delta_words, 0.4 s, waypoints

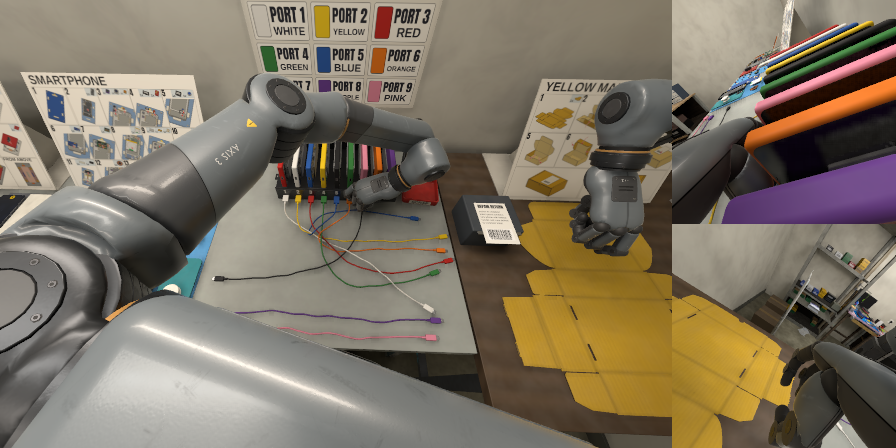R 465 410 234, 9 100 0, -11 1 -99, 13, tips 17 26 108, 26 67 109, 6 44 75, -13 40 67. L 72 559 430, -11 98 19, 97 7 21, 10, tips 14 -28 107, 26 -65 109, 6 -44 67, -13 -41 60. Base. Head 18 58. Camera 576, 0 84 54, 100 0 0

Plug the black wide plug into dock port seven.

R right 0 open 1t500500500i500500500m500500500r500500500 L left 1 down 4 near 20 tipaway 4 cw 4 tipright 1 open 1t502500500i500500499m500500507r500501506 B500500500 E500500
